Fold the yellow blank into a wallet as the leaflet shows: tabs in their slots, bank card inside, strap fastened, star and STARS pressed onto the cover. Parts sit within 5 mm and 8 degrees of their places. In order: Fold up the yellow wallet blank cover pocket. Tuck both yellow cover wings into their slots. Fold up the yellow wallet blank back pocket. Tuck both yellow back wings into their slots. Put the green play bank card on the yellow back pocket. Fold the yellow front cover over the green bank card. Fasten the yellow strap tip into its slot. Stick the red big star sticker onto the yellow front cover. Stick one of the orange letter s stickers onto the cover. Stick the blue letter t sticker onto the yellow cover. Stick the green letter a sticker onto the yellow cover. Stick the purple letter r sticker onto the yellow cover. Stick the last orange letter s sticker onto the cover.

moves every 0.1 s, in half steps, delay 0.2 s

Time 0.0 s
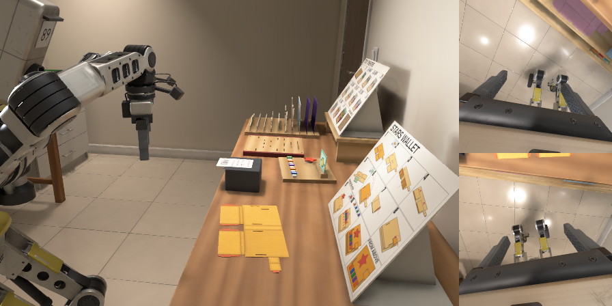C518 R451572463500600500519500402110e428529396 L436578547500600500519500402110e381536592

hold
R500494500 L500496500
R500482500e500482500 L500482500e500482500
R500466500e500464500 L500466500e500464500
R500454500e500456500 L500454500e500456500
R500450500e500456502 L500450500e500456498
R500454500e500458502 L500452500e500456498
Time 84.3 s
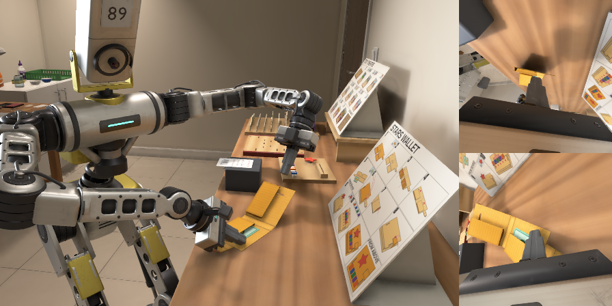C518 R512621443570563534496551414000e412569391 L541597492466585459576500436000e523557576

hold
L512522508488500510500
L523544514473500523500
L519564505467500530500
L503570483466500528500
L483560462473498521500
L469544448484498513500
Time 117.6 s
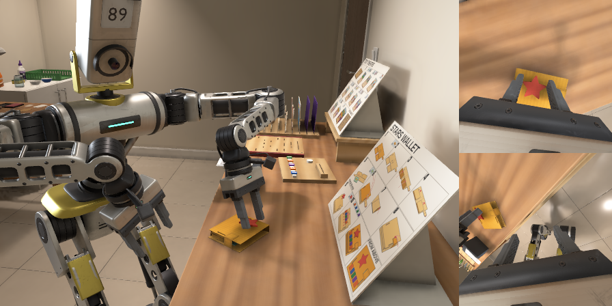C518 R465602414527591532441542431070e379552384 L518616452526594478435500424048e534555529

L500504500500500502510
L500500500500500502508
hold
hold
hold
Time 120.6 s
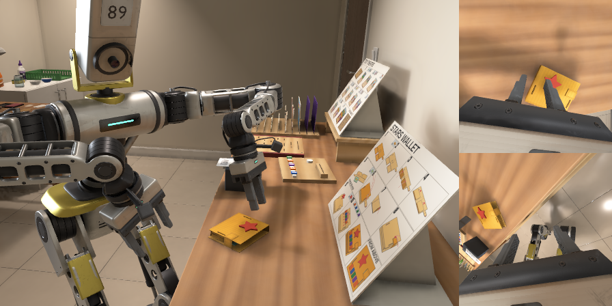C518 R465602414527591532441542431070e379551384 L525608471527595484463494407036e533552548

L544502626496436513500
L544502626496436513500
L544500626496436511500
L544500624496436511500
L544502624498436513500e428524579
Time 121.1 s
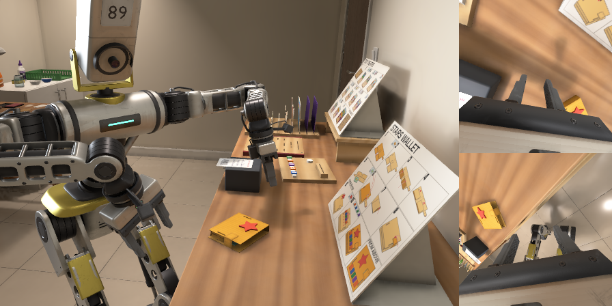C518 R465602414527591532441542431070e379551384 L537607505522597494523489403036e520558581

L542502625498436513500e430528565
L542500625496436511500
L543500622496436511500
L543502622496436511500
L541502623496436511500e463514521
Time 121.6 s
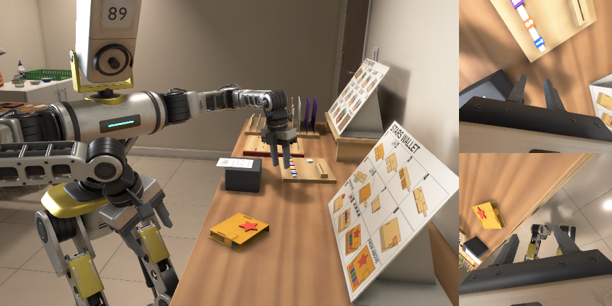C518 R465602414527591532441542431070e379551384 L548607540512599500576491435036e501564598

L541506621498438511500e472512515
L540512615498440511500e483504509
L532514594497450509500e494502503
L524512567499466506500
L514506536500482502500
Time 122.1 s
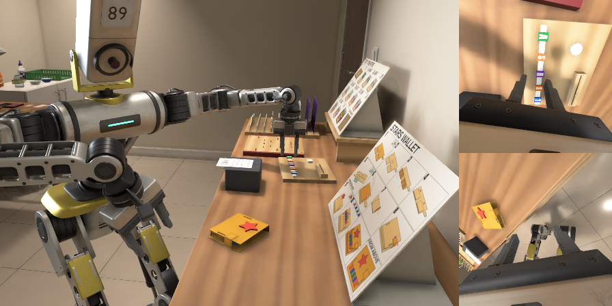C518 R465602414527591532441542431070e379551384 L558609571501600500599499486036e494566602

hold
hold
hold
hold
hold
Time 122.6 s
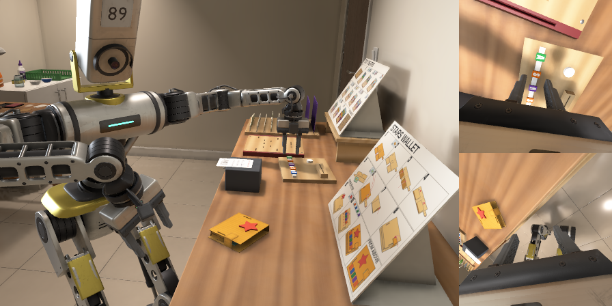C518 R465602414527591532441542431070e379551384 L560610575500600500600500494036e494566602

hold
hold
hold
L502500500
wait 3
L502518500
L502536498
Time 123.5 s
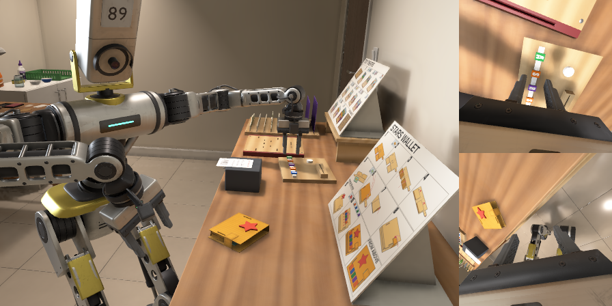C518 R465602414527591532441542431070e379551384 L560610575500600500600500494036e494566602

L502536500
L500528500
L500516500
L500504500500500500474
hold
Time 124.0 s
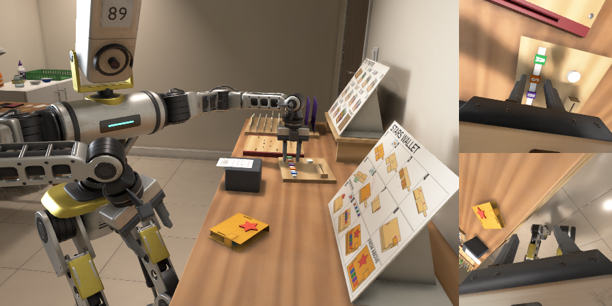C518 R465602414527591532441542431070e379551384 L561618575500600500600500494036e494566602

L500500500
hold
hold
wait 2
L502500500500500500500
L499496496
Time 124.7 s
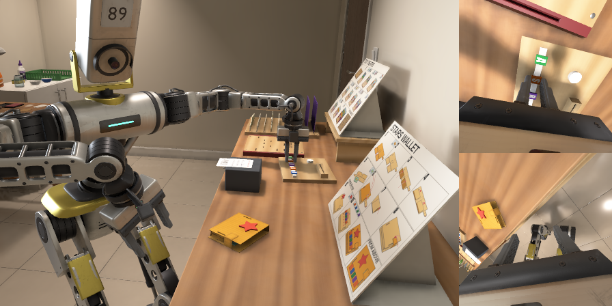C518 R465602414527591532441542431070e379551384 L561618575500600500600500494019e494566602

L491480483500504500500
L481464463500508500500
L467464428500512500500e509504494
L459472400500514502500e517506491
L454484386500516502500
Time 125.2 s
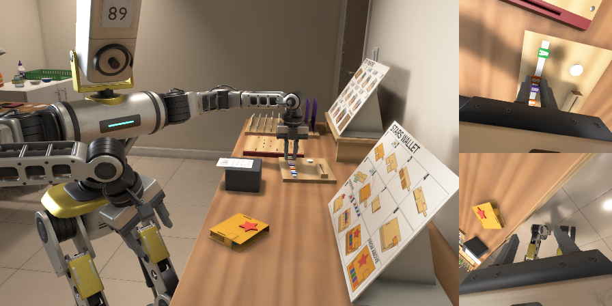C518 R465602414527591532441542431070e379551384 L558613569500600500600500490019e495566602

L454496382498516502500
L452500382498516500500
L448500385498518500500
L442500388500520500500
L440500386498520500500
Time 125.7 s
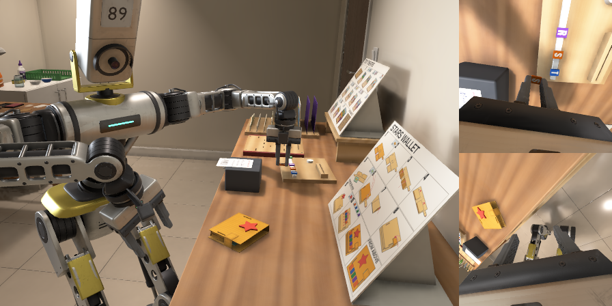C518 R465602414527591532441542431070e379551384 L545610538500600500597500475019e505563595

L442500386498520500500
L442500388498520502500
L444500388500522502500e565474408
L446500385500522500500e563468394
L446500385498520500500
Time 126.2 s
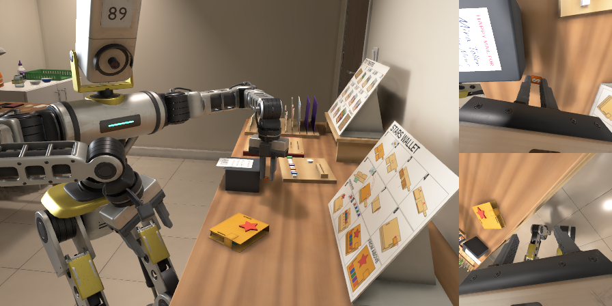C518 R465602414527591532441542431070e379551384 L529610507500600500590501457019e523557576

L444502388498520500500
L447506393498520500500
L453508403498518500500
L462510419498514500500
L473508440498510500500
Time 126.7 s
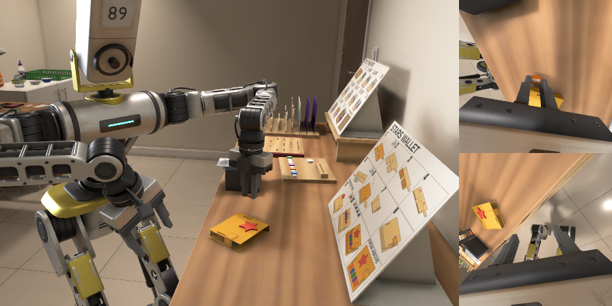C518 R465602414527591532441542431070e379551384 L514611477500600501580500440019e534552544

L486506468e500496465
Le498492488
hold
L500500500
hold
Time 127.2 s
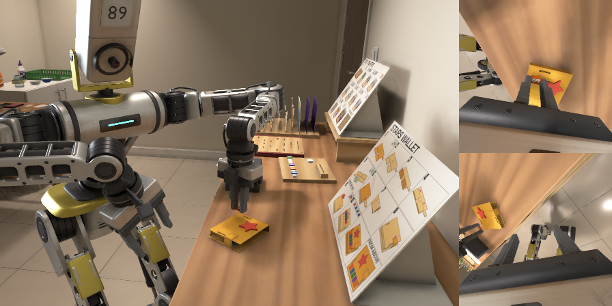C518 R465602414527591532441542431070e379551384 L510612467500600500576500436019e534551534

hold
hold
L500514500500502500500
L500526500
L500526500
L500520498
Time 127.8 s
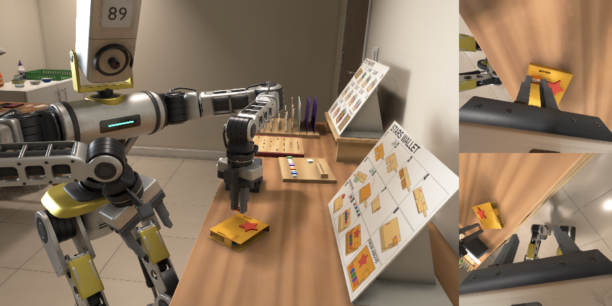C518 R465602414527591532441542431070e379551384 L509614467500600500576500435019e534552534

hold
L500504500502500500510
L500500502502500500507
L500500502500500500500
hold
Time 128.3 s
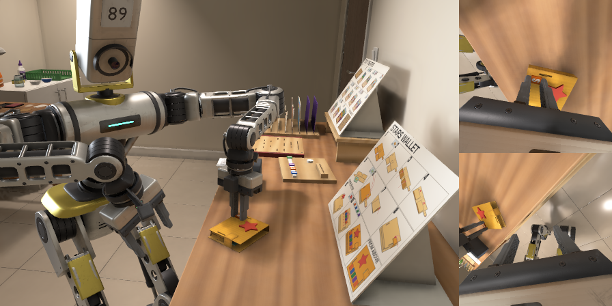C518 R465602414527591532441542431070e379551384 L509618466500600501576500435029e534554533

L500498500
L502492502
L505484505
hold
hold
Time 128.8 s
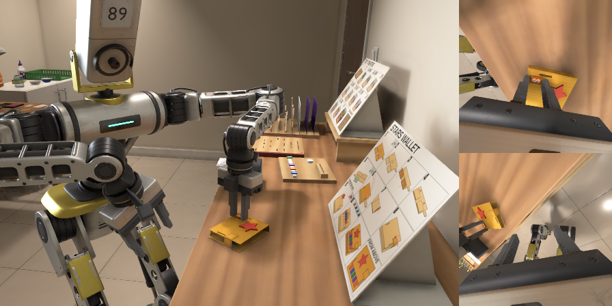C518 R465602414527591532441542431070e379551384 L510617467500600500576500435026e534553534

hold
L500500500500500500474
hold
hold
hold
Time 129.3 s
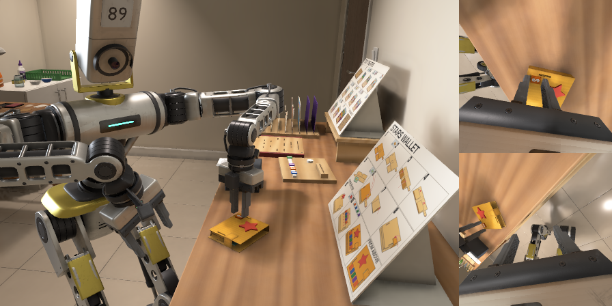C518 R465602414527591532441542431070e379551384 L510616467500600500576500435000e534553535

L500502500
L500508500
L500510500
L500510500
L500508500
hold
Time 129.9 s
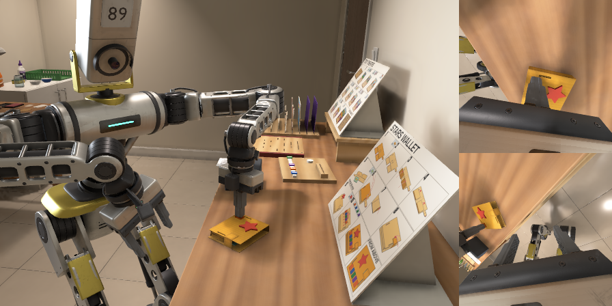C518 R465602414527591532441542431070e379551384 L510617467500600500576500435000e534553535

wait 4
L500494500
L501482504500498500536
L512466520500494500500
L527458542500490500500
L544464570500484500500
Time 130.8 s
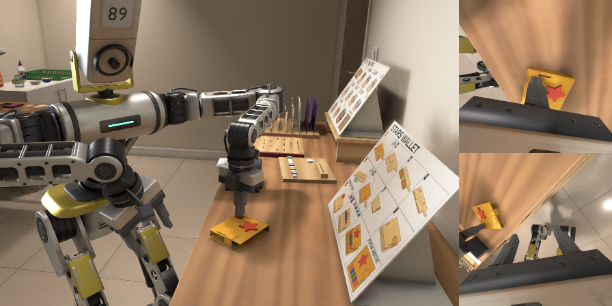C518 R465602414527591532441542431070e379551384 L510614468500600500577500436024e534552537

L556476590500480500500
L562488601500476500500
L564496603500476500500
L566500602502476500500
L566500604502476500500
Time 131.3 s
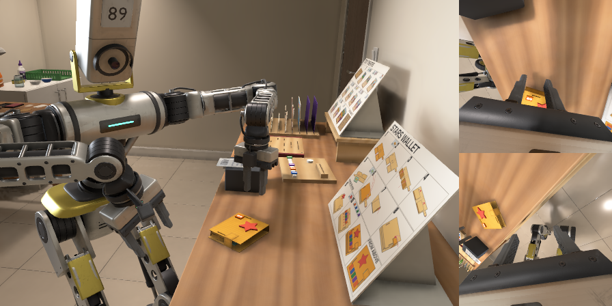C518 R465602414527591532441542431070e379551384 L524607490500600500587500451036e529554565

L565500605502476500500
L565500605502476500500
L566500602500474500500
L564502603500474500500
L564506601502476500500
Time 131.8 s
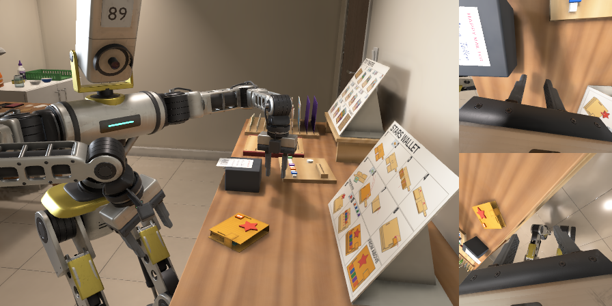C518 R465602414527591532441542431070e379551384 L542607518500600500596500472036e515560587

Re502500500 L561510595502478500500e470516527
L550512577502482500500
L534514555500488500500
L517510530502494498500
L506502509502498498500
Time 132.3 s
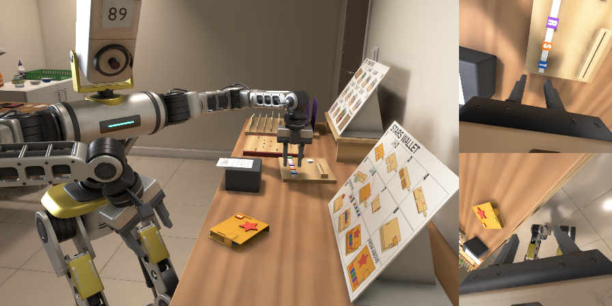C518 R465602414527591532441542431070e379551384 L558610543499600500600501491036e507563594

hold
hold
hold
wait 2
L502518498500498500500
L502536498
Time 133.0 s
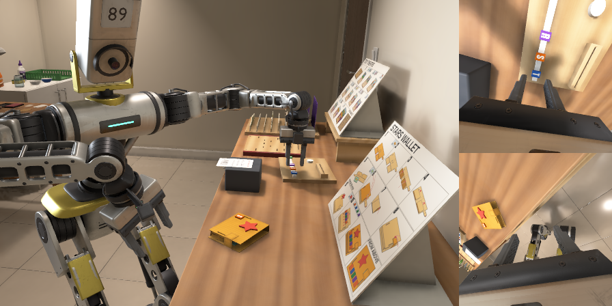C518 R465602414527591532441542431070e379551384 L559610545500600500600500493036e507563594

L502538500
L500528502
L500514500
L498504500498500500474
hold
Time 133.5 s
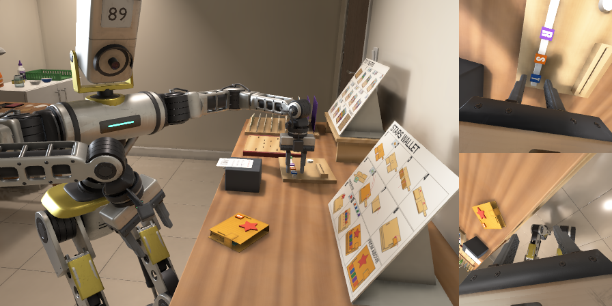C518 R465602414527591532441542431070e379551384 L559618545500600500600500494036e507563594

L500500500
hold
L500498498
L492480487500502500500
L481464471500506500500
L464462441500514500500
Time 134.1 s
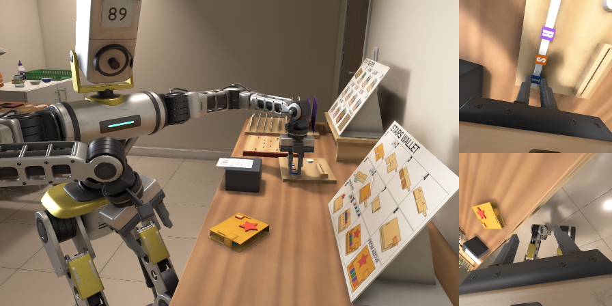C518 R465602414527591532441542431070e379551384 L559617544500600500600500494019e507563594

L447472418500518500500
L439484405502522500500
L436496401500522500500
L436500401498522502500
L436500401498522502500e545482442
